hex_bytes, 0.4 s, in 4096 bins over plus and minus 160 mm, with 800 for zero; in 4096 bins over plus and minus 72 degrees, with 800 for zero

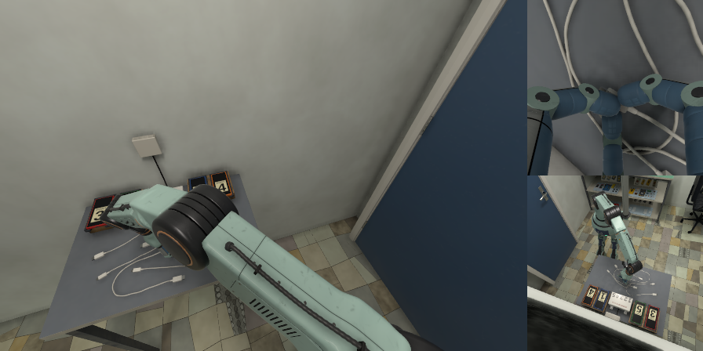R -302 689 361, 28 95 16, -83 32 -45, 5, tips 0 -4 129, 13 4 132, -13 4 132. Base. Camera 713, 0 70 71, 100 0 0

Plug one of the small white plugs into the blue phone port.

7DB72B7F88017EE7CCFFF800800800800800800800800800800800800
